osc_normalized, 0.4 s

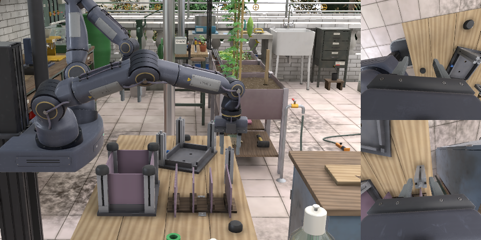R 658 -162 121, 0 0 -100, 100 -10 0, 43. L 272 240 207, 0 0 -100, 97 -26 0, 66. Base. Camera 486 -1600 673, 0 96 -29, 100 0 0

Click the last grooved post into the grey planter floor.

[-0.002, 0.002, -0.171, 0.000, 0.000, 0.007, 0.21, 0.000, 0.000, 0.000, 0.000, 0.000, 0.000, -0.19, 0.000, 0.000, 0.000]
